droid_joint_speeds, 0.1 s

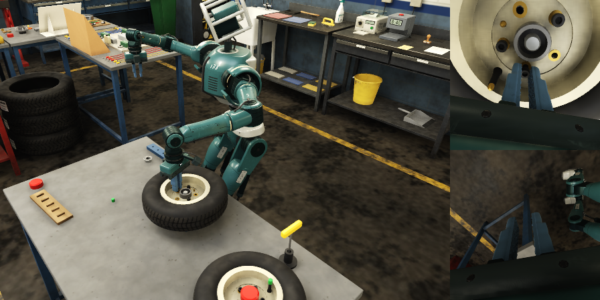R joints 94 64 -72 106 -82 110 135, 419 -322 243, 0 1 -100, -100 3 0, 20. L joints 108 74 -114 75 -83 85 -55, 448 544 114, -1 0 -100, 81 59 -1, 11. Torso joints 410. Base. Camera 680 1579 922, -32 -79 -53, -93 37 1

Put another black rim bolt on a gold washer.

[0.00, 0.00, 0.00, -0.01, 0.00, 0.00, -0.01, 0.82, -0.05, -0.01, -0.01, -0.02, 0.01, -0.05, -0.01, 1.00, 0.000, 0.000, 0.000, 0.00]
